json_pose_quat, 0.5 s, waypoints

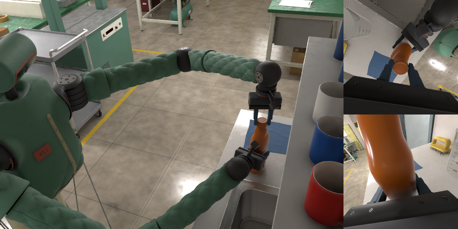R 859 392 91, 23 92 -32, 97 -24 1, 61. L 857 388 247, 1 0 -100, -96 -29 -1, 38. Camera 955 -584 1006, -35 72 -60, 92 39 -7
{"right": {"position": [0.859, 0.392, 0.091], "rotation": [0.356, -0.637, -0.504, -0.463], "gripper": 0.061}, "left": {"position": [0.857, 0.388, 0.247], "rotation": [0.003, -0.802, 0.597, -0.004], "gripper": 0.038}}

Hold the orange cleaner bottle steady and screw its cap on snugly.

{"right": {"position": [0.860, 0.391, 0.088], "rotation": [0.358, -0.639, -0.501, -0.461], "gripper": 0.051}, "left": {"position": [0.856, 0.390, 0.245], "rotation": [0.000, -0.516, 0.857, -0.003], "gripper": 0.000}}
